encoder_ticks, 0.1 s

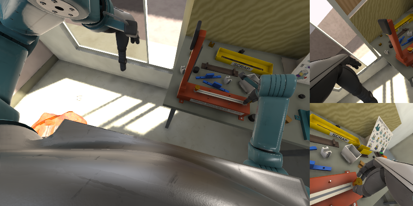R joints 17 15 -4 116 -15 -105 51, 459 -352 885, 0 0 -100, 59 -81 0, 25, tips 14 25 125, 24 66 125, 7 64 125. L joints 81 42 -53 142 63 -115 81, 387 158 1107, 0 0 -100, -100 0 0, 96, tips 15 12 123, 21 -106 124, 4 -106 125. Torso joints 326. Base. Camera 121 15 1360, 42 10 -90, 24 -97 0
2247,2223,2003,3365,1872,856,2629,25,14,25,125,24,66,125,7,64,125,2969,2521,1441,3660,2763,734,2973,96,15,12,123,21,-106,124,4,-106,125,326,0,0,2048

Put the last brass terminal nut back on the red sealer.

2181,2337,2041,3410,2125,1004,2434,34,14,21,125,24,70,125,7,70,125,2969,2520,1441,3660,2763,734,2974,96,15,12,123,21,-106,124,4,-106,125,326,0,0,2048
